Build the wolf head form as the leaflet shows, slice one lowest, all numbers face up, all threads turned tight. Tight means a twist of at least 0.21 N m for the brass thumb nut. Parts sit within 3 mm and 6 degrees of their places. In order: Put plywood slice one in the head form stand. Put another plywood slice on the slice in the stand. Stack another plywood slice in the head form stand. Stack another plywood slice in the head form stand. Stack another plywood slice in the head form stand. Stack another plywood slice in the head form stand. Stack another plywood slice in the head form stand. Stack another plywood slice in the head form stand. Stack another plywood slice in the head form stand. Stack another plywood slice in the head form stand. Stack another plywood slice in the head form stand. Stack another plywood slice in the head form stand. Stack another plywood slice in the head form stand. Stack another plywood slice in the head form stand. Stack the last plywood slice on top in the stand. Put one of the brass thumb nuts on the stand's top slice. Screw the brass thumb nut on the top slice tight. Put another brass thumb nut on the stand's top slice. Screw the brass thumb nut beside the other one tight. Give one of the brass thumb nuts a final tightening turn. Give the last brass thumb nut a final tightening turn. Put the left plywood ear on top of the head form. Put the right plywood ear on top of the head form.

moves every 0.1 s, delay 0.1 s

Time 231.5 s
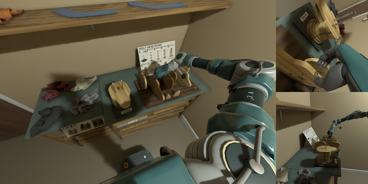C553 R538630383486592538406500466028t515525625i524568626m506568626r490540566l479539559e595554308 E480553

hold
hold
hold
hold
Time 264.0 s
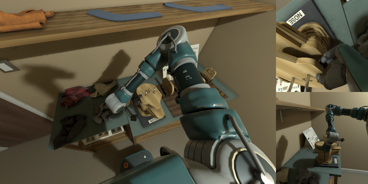C553 R503624333568523570472596496011t513533624i524558626m507561626r490543556l478542550e531540332 E480553

R496501498496500505500m500499499
R498500498495501505500i500501500m500500499
R498500498495500504500t500496500i500504500m500504500
R498500498496500504500
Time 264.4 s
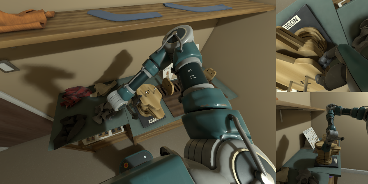C553 R502625333565532568465593490015t514530624i524559626m507562626r490543556l478542550e536540332 E480553

R497501497496500504500t500497500m500504500
R497500497495500504500t500501500
R498500497495500504500t500502500m500500499
R498500498496500505500m500499500
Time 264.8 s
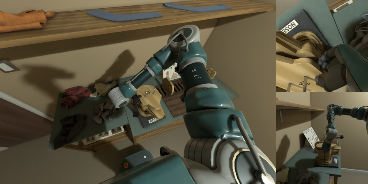C553 R501626332563541566459590483023t513527624i524564626m507567626r490543556l478542550e541540332 E480553

R497501498496500505500
R497501498496500504500m500499500
R498501498495500504500
R498501498495500504500
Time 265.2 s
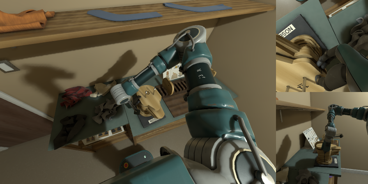C553 R500627332560548563454586479021t513529624i524564626m507566626r490543556l478542550e545540332 E480553

R498501498496500504500t502502500i500499499m499497499r500498511l501497509
R498501499496500504500i500497499r500498510
R499500499496500504500t502507498i499496498m499495498r500499506l501498505
Rt501500500i499500500m500499500r500500502l500500502
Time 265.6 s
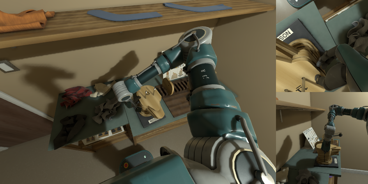C553 R499627331557557560448581472018t515530624i524562625m506563625r490540564l479539557e550540331 E480553

R500500498499500501500t500503500i500499500m500498500r500499500l500501500
Rt500507498i500497499m500497499r500500497l500501498
Rt499499501i501502500m500501500r500500501l500500501
R498498499t500493501i500506501m500506501
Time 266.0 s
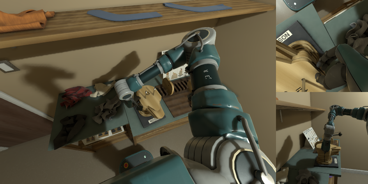C553 R499628331555560558446579470010t515535623i523560625m506560624r490540564l479540558e552541331 E480553

R494490496t500490502i500508501m500508501r500500502l500500501
R490479494500500501500r500500501l501500500
R491467495499500506500
R496458497497501511500e531479489
